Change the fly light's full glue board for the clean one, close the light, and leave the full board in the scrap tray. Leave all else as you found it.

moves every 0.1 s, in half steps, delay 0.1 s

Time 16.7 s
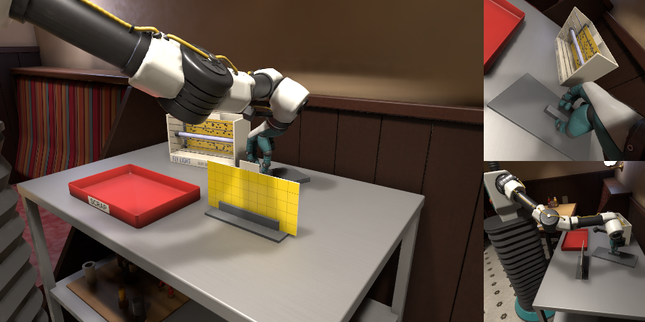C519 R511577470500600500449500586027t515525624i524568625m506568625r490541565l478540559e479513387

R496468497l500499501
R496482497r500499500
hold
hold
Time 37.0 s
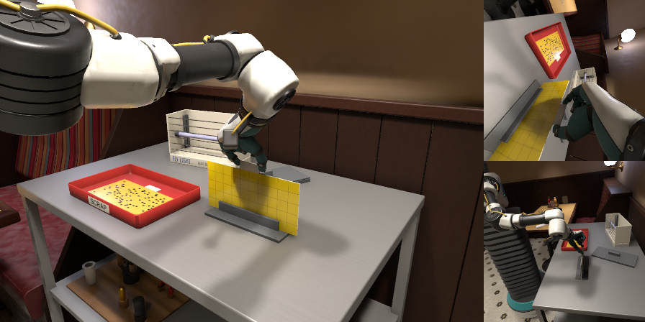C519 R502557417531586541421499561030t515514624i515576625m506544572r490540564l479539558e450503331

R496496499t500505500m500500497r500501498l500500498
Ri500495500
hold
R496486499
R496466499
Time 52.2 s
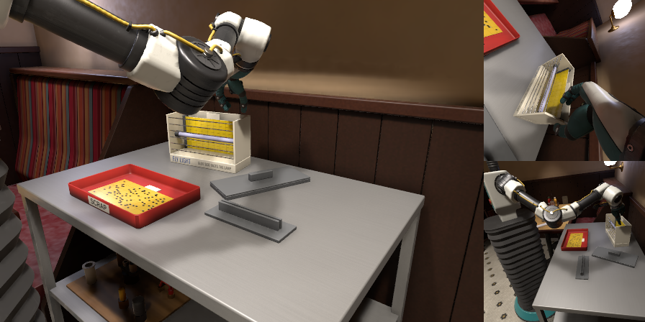C519 R496542492519594527425496566043t515519624i524574625m506579625r491540566l479539560e479509391

R554520417483520515500t500502500i500497500m500495500
R540542437485518515500t500499500i500499500m500499500
R525572460485518515500t501503499i500497499m500498499r499500498l500500499
R517594475485518515500t501500500i499500500m500499500r499500500l500500499
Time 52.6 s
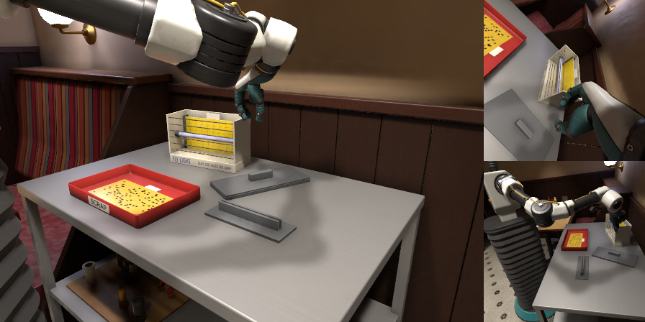C519 R507546475511598514435496576030t515524624i524569625m506570625r491540566l479539560e489498377

R509604486483518513500t501504500i500498500m500498500r500500499
R509596488485516511500t500503500m500499500r500500498l500500498
R504572491488512508500i500498500m500498500r500500497l500500497
R502546492493508505500t499499500i500501500m500499500r500500501l500500501
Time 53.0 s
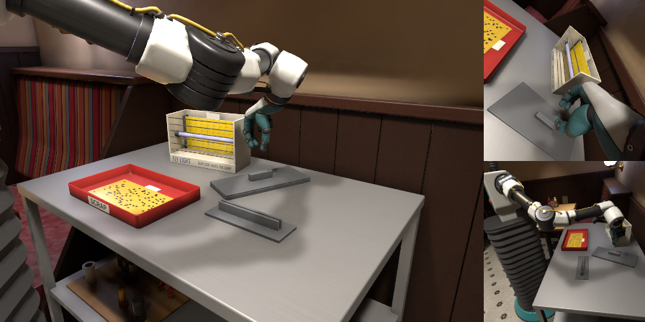C519 R510566471503600503445499584026t516527624i524567625m506568625r490540565l479539559e483508382

R499520496l500500502
Rt500498500r500500502l500500502
Rr500500501
hold
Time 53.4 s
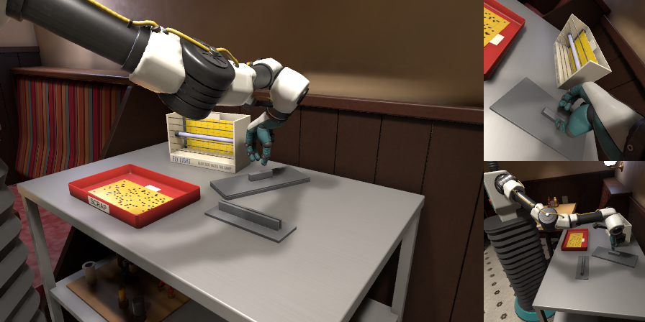C519 R510572470500600500448500586026t515526624i524568625m506567625r490540566l478539559e480511386

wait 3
R498508498500506500500
R503522496500510500500
R503536496500510500500
R500538498500508500500
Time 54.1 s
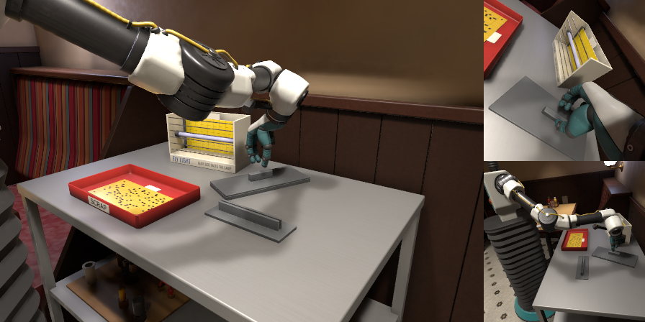C519 R511575470500600500451500587027t515526624i524568625m506567625r490540566l478539559e479512386

R498534500500506500500
R498524500
R498510500
hold
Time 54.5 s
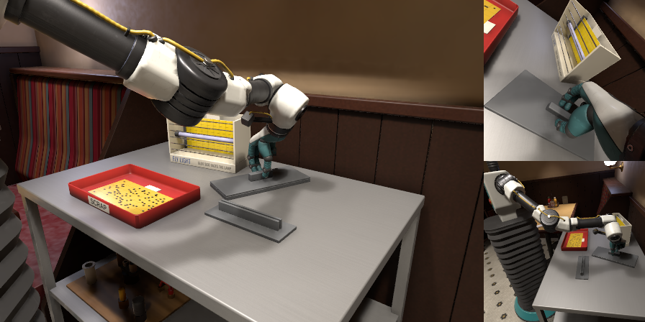C519 R511582470500600500455500589027t515526624i524568625m506567625r490540566l478539559e476514389

hold
Rt500504500i500496500m500495500
hold
Rt500504500i500496500
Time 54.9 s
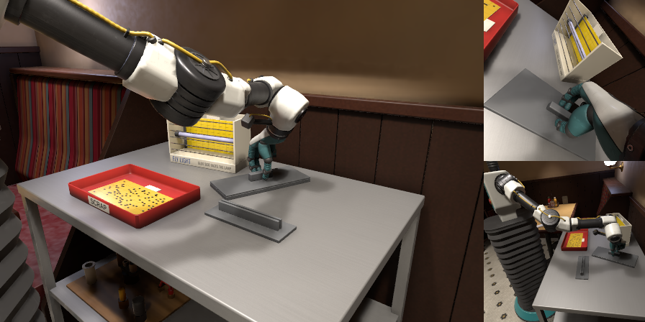C519 R511583470500600500455500589025t515526624i524567625m506567625r490540566l478539559e476515389

Rt500504500i500496500m500495500
Ri500496500m500495500
Rt500503500i500496500m500501500
Rt500501500i500495500m500502500
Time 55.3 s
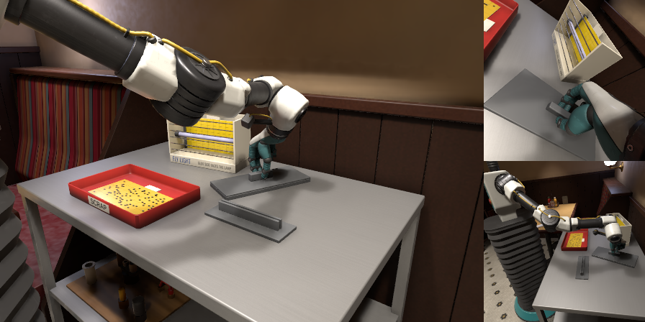C519 R511583470500600500455500589015t515531624i524562625m506561626r490540566l478539559e476515389

Rt500499500i500495500
Rt500503499i500499499m500497499
Rt501508498i499498499m500494499r500501498l501500499
Rt501514496i499497498m500493497r500500497l501500497
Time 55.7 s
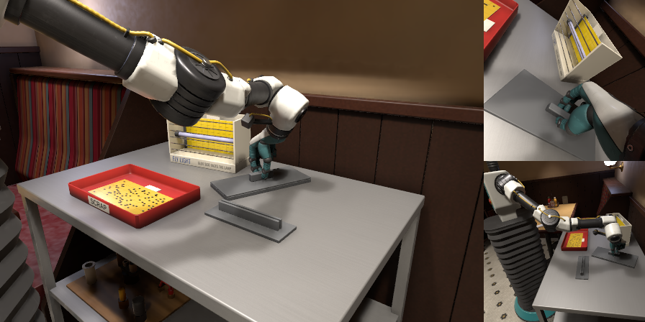C519 R511583470500600500455500589015t515530624i524559626m506562625r490540566l478539559e476515389

Rt501512497m500495498
Ri499495498m499495498r500500497
Rr500500497l501500498
Rm499494498l501501498
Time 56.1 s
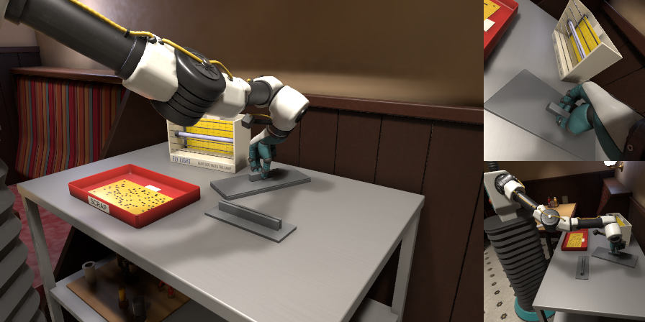C519 R511583470500600500455500589012t515533624i524560625m506560625r490540562l479539556e476515389

Rr500500497l500500498
Rl500500498
hold
Rr500501497l500501498
hold
R495494495
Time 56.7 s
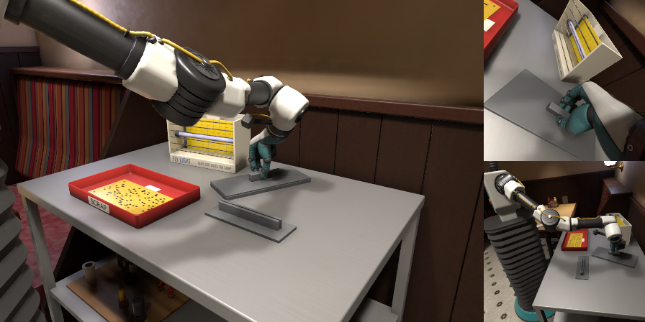C519 R511583470500600500455500589011t515533624i523560625m506560625r490540559l479540553e476515389

hold
Rr499501499l500501499
hold
hold
R496476497t500510497r500502499
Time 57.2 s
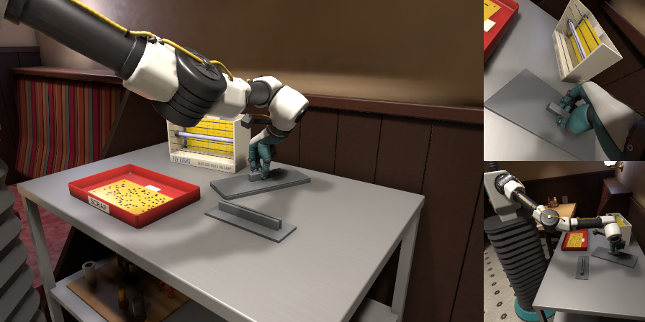C519 R511583470500600500455500589011t515533624i523560625m506559625r490542556l478541551e476515389

R496452497
R496420499500502500500
R494398501500504500500
R489384506500506500500
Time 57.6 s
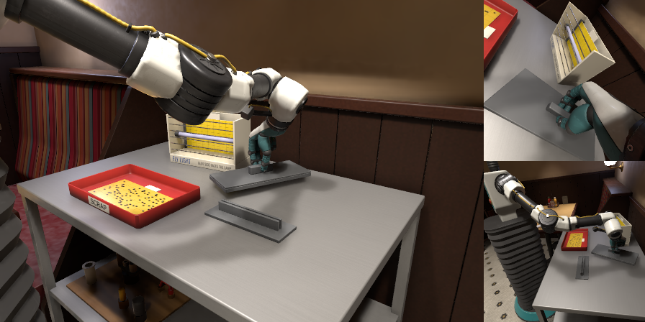C519 R511576470500600500455500589012t515533624i523560625m506560625r490543556l478541551e480512385

R484380509500508500500
R481380512502508500500
R481384514502510500500
R475404523502516500500
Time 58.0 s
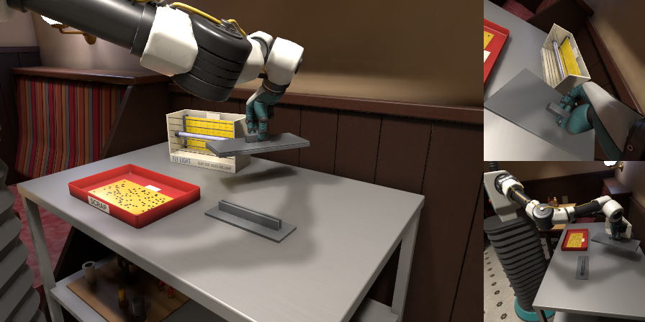C519 R509553472500600500459500591012t515533624i523560625m506560625r490543556l478541551e487502378

R467428532500522500500
R456460544502528500500
R446480554502534498500
R439496559504538499500
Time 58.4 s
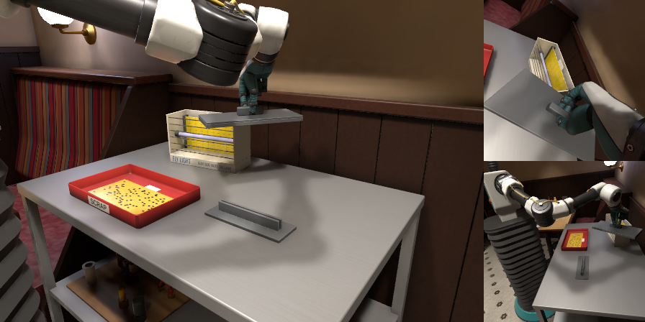C519 R503539478500600501472499596012t515533624i523560625m506560625r490543556l478541551e488499379

R438496563504540499500
R438498561504540499500
R438496561502540498500
R439498559502540498500
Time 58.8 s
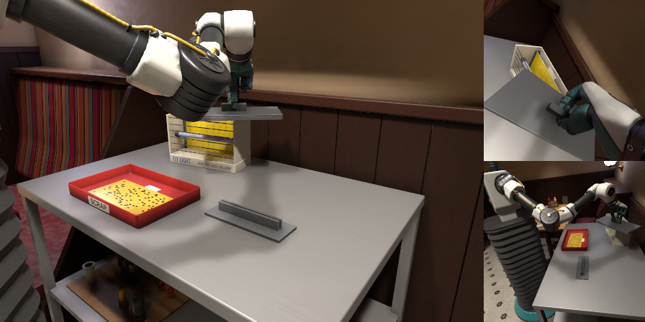C519 R492539490501600503499497600012t515533624i523560625m506560625r490543556l478541551e476514390

R441496559503538496500
R441498559503540496500
R443496560503538496500
R444498554502536498500
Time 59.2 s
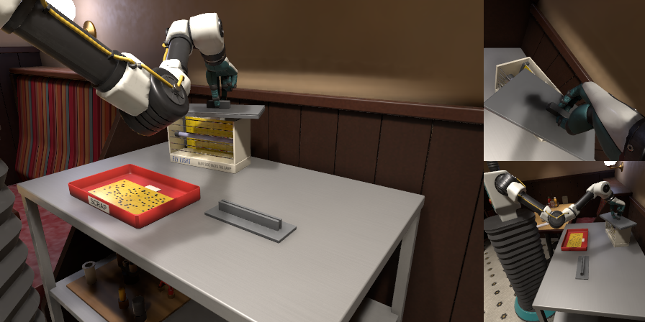C519 R481539503503600504525495597012t515533624i523560625m506560625r490543556l478541551e456523406

R451496547502532498500
R463496533502524498500
R475496521502516498500
R488496508
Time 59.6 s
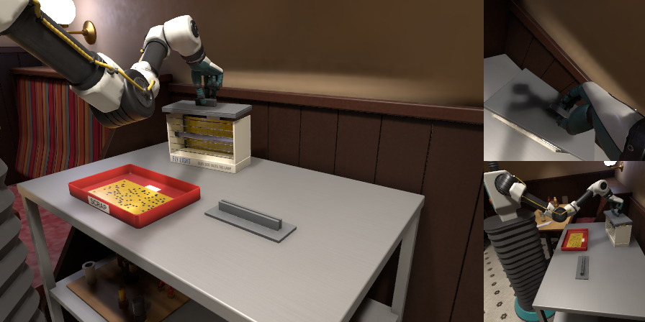C519 R471539513504600505546494589012t515533624i523560625m506560625r490543556l478541551e440523417

R496496501
R498494498500500498500
hold
hold
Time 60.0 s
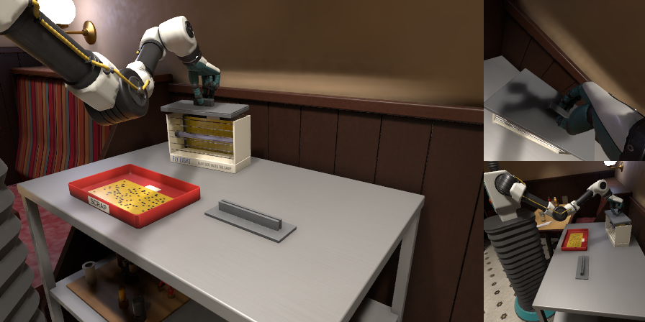C519 R470539514505600505549493587012t515533624i523560625m506560625r490543556l478541551e437522418

hold
R498502498
R500510498
R500514498
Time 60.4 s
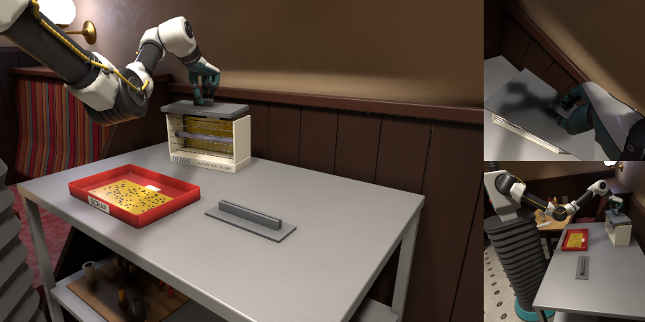C519 R470540514505600505549493587012t515533624i523560625m506560625r490543556l478541551e437522418

R498508498
R501502494
R506500493
R507500493502500502500
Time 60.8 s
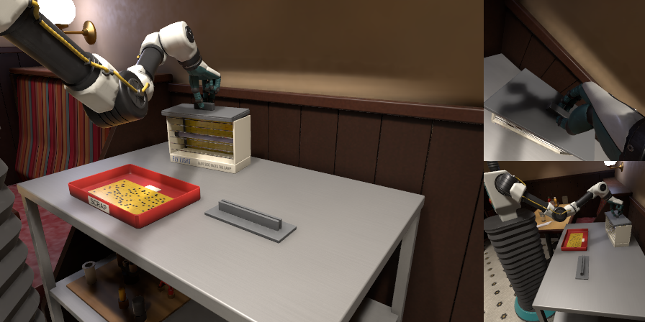C519 R470542514505600505549493587012t515533624i523560625m506560625r490543556l478541551e437523418

R503502495503500505500
R504500501
R505498507
R504494511
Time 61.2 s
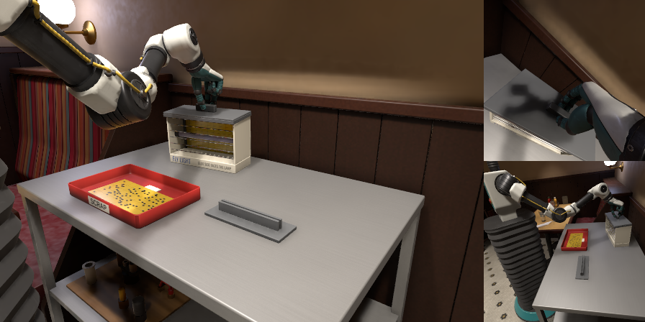C519 R472543514503600506549493587012t515533624i523560625m506560625r490543556l478541551e439524416

R501496506
R501498504493500503500
R501500504489500506500
R500500502491500506500
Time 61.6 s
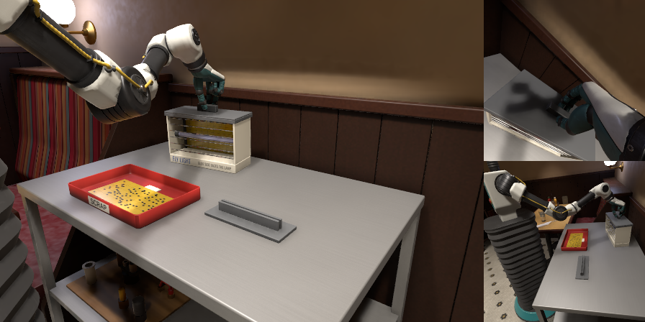C519 R473544516502600503549496587012t515533624i523560625m506559625r490543556l478541551e439522419

R496502497
hold
R496498497
hold
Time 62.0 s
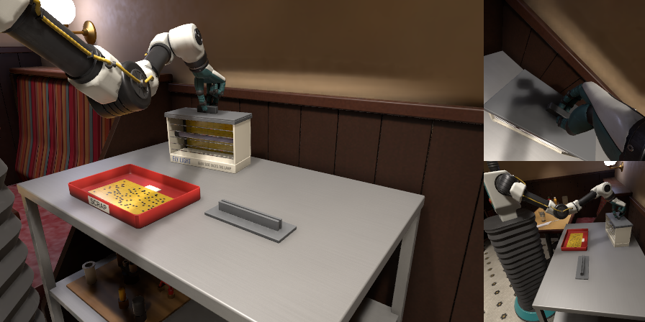C519 R472545516500600500549500587012t515532624i523559625m506559625r490543556l478541551e438519421

hold
R496506497
R496516497i500497499m500494497
R496524497498500500500
R498532498
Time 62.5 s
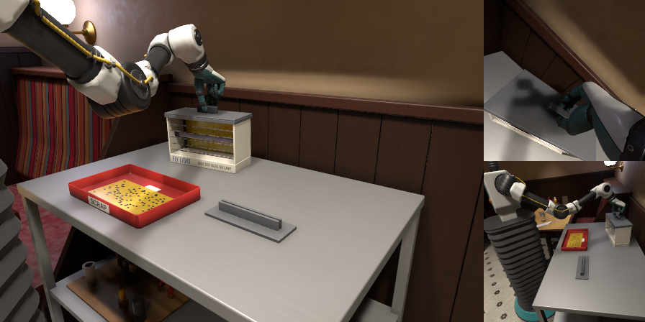C519 R472545516500600501549499587011t514532624i523559625m506559625r490543556l478541551e438519420

R498534498
R498534498t502511497i499496499m500496499
R498526498
R496514497
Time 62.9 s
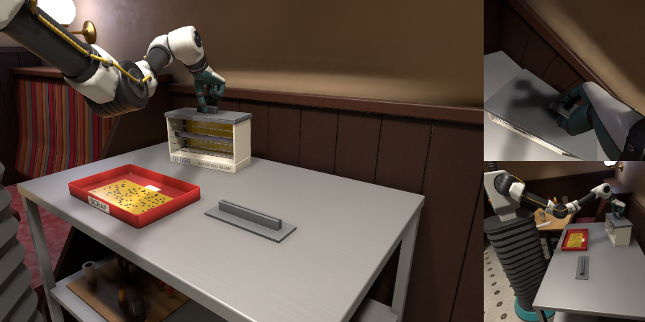C519 R472546516500600501549498587011t514532624i524559625m506558624r490543556l478541551e438519421

R496504497
R496494497
R496488497
R496486497
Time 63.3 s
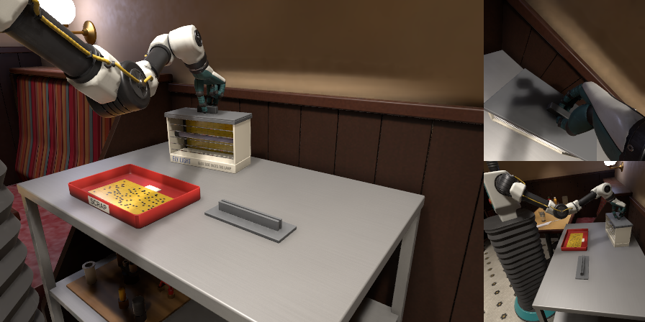C519 R472546516500600500549500587011t515532624i523559625m506559624r490543556l478541551e438519421

R496486497
hold
hold
hold
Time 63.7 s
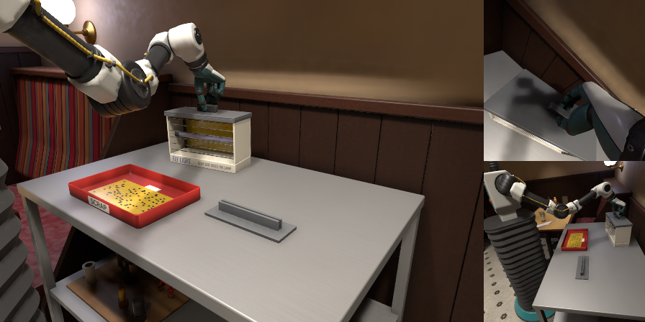C519 R472545516500600500549500587012t515532624i524559625m506559625r490543556l478541551e438519421

hold
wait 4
R501508496
R501520496
R499532496
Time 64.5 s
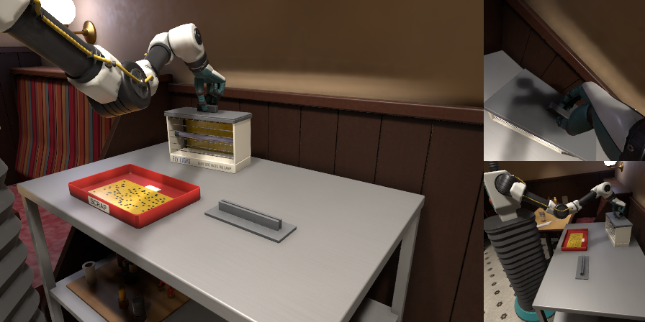C519 R473546516500600500549500587011t515532624i524559625m506559625r490543556l478541551e438519421

R498536498
R498542498
R498546498
R498534498
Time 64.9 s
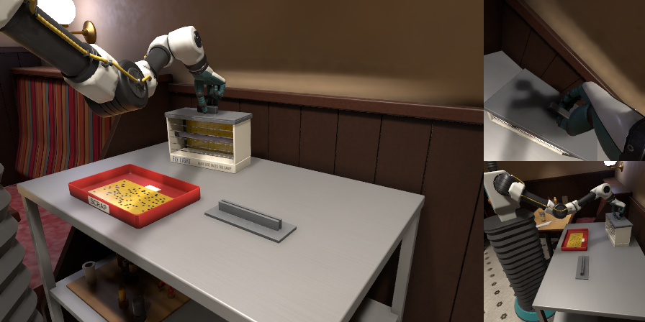C519 R473546516500600502549498587011t515532624i523559625m506559624r490543556l478541551e438519421

R498518498
R498504500
R498492498
R496486497
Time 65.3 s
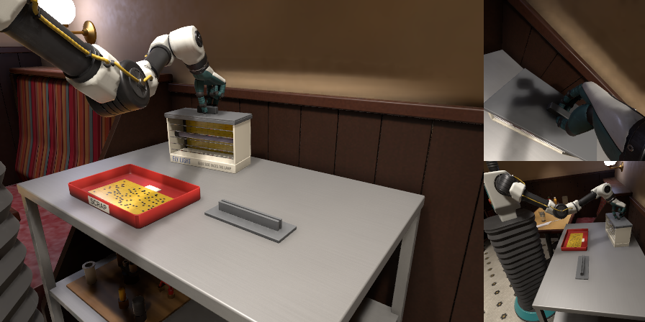C519 R473546516500600500549500587012t515532624i523558625m506558624r490543556l478541551e438519421

R496484497
R496484497
hold
hold
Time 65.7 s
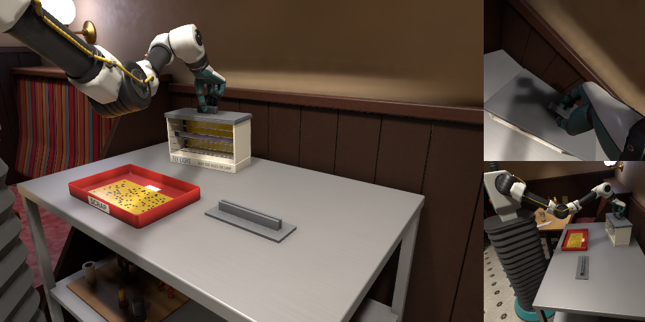C519 R473546516500600499549501587012t515532624i523559625m506559625r490543556l478541551e438519421

R498494498t500506498i500498499m500498499
R498498498t500500499i500499500m500499500
Rt500498500i500502500m500502500
R498494498t500496500i500505500m500505500
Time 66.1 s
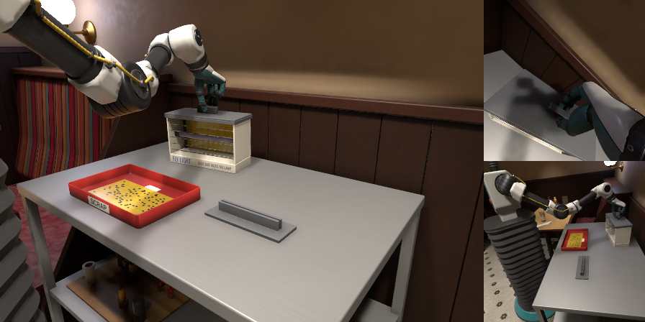C519 R473545516500600500549500587014t515530624i524559625m507559625r490543556l478541551e438519421

R498478498t500494500i500508500m500509500r500499502l500499501
R497460493t500498500i500503500m500504500l501498502
R488440481t500489500i500513500m500513500r500498506l501498505
R477432465t500479500i500523500m500522500r500499504l500500504
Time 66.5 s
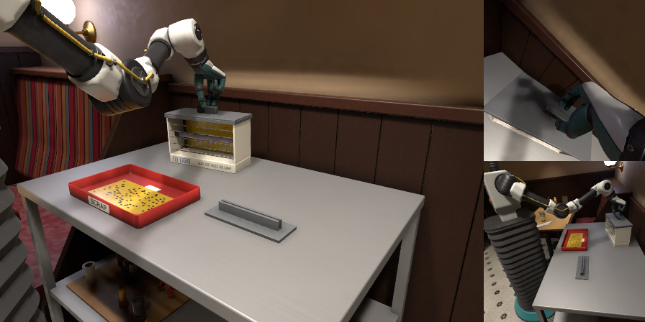C519 R473541516500600500549500587025t515526624i524565625m507566625r490542557l478540552e438518421

R466434448t500468500i500534500m500533500l500500503
R461442441t500470499i500531499m500531500r500498503l500500502
R465460450r500498504
R476472466l500500502
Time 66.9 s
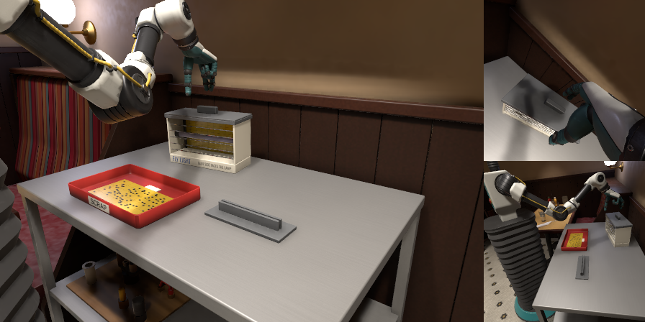C519 R467529506500600501549499587094t515492624i524603625m507601626r490540562l478540557e439521418

R487486483r500500502
Rr500501501l500500502
R497498495r500501501
Rl501500501
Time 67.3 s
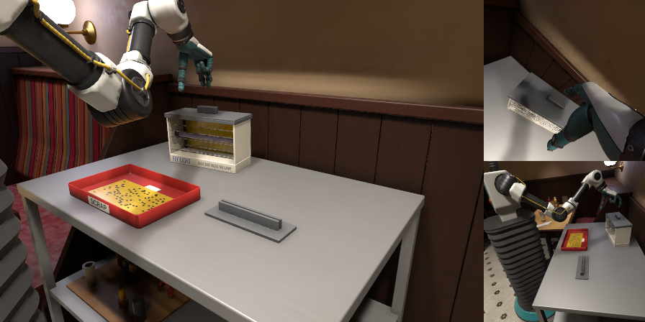C519 R465527503500600500549500587096t515488623i524606624m507606625r490540565l478539559e439523417

hold
hold
hold
hold
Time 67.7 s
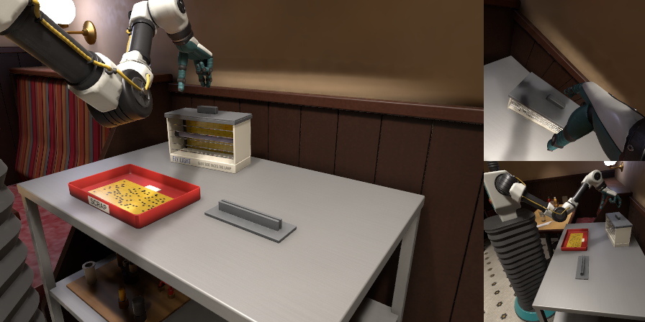C519 R465527503500600500549500587096t515488623i524606624m507606625r490540566l479540559e440523417

hold
hold
hold
hold
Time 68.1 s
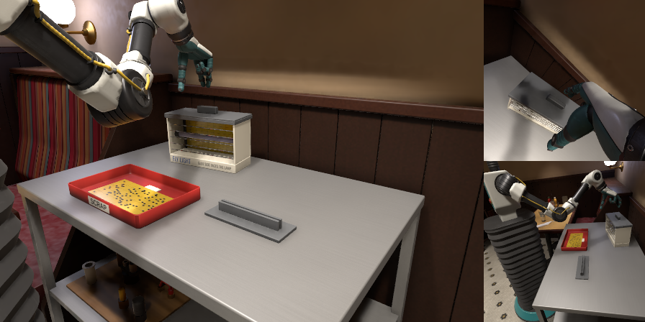C519 R465527503500600500549500587096t515488623i524606624m507606625r490540566l479540559e440523417

done
